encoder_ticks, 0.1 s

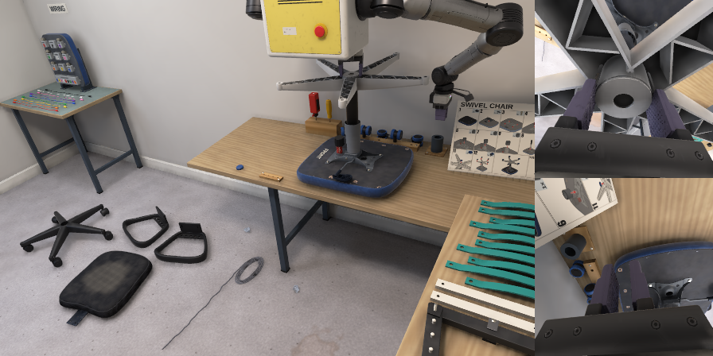R joints 60 54 -110 97 61 -51 -33, 397 -329 897, -1 0 -100, -100 -2 1, 18. L joints 67 16 -98 129 65 -92 132, 266 0 1104, -2 -1 -100, 31 -95 0, 65. Torso joints 564. Base. Camera -1225 -672 1640, 67 53 -52, 55 -82 -14
2726,2661,797,3156,2737,1469,1668,18,2809,2235,930,3521,2784,1002,3549,65,564,0,0,2048

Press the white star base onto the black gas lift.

2728,2664,797,3162,2737,1466,1669,18,2796,2236,914,3510,2762,1012,3544,55,562,0,0,2048
